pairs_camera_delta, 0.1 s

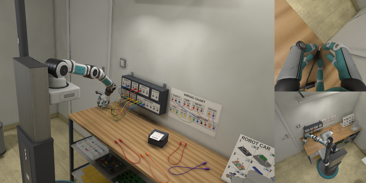R -357 130 2201, -48 71 51, 71 -3 70, 42, tips 0 -29 147, 27 -9 147, 17 23 147, -18 25 147, -29 -9 147. Base. Camera 1688, 9 -94 -34

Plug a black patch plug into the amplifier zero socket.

position x=-1 y=+5 z=+3 rotation rx=+0.1 ry=+0.0 rz=+0.0 grip=-1 thumb thumb_x=+0 thumb_y=+0 thumb_z=+0 index index_x=+0 index_y=+0 index_z=+0 middle middle_x=+0 middle_y=+0 middle_z=+0 ring ring_x=+0 ring_y=+0 ring_z=+0 little little_x=+0 little_y=+0 little_z=+0 | base forward=+0 left=+0 turn_left=+0.0
